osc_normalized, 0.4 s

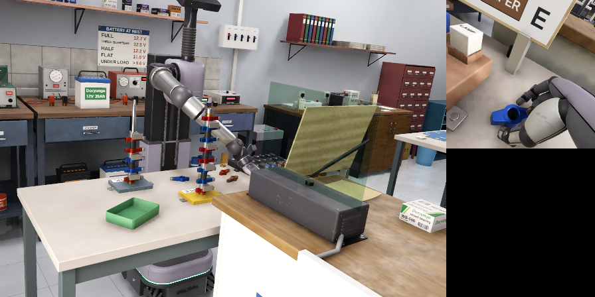R 607 62 17, 1 42 -91, 100 -3 0, 26, tips 12 11 105, 12 64 105, 6 36 63, -8 34 55. Base. Camera 1751 -1034 586, -77 59 -26, 58 81 10

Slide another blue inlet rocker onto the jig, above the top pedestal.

[-0.002, 0.000, -0.003, -0.002, -0.009, 0.002, 0.58, 0.001, 0.027, 0.000, 0.000, -0.041, 0.000, 0.000, 0.000, 0.000, 0.000, 0.000, 0.000, 0.000, 0.000, 0.000]
